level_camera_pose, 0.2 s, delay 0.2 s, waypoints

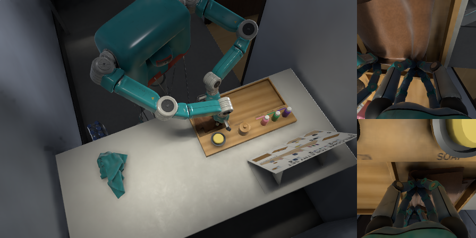R 142 1315 627, -4 99 13, -91 -9 41, 7, tips 0 -9 123, 9 0 123, 0 12 122, -11 0 123. L 113 1316 721, 6 99 -12, -91 10 40, 6, tips 0 10 123, 10 0 123, 0 -9 123, -10 0 121. Base. Camera 1355, -6 90 44, 100 6 0
R536829407496599513409491541007t500500500i500500500m500500500r500500500 L528829430506599488409510540006t500500500i500500500m500500500r500500500 B500500500

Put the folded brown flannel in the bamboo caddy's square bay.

R535829406496599512409491541000t500518489i476500483m500479486r524500484 L529830431505599488409510540000t500483489i476500483m500525482r519500487 B499500500
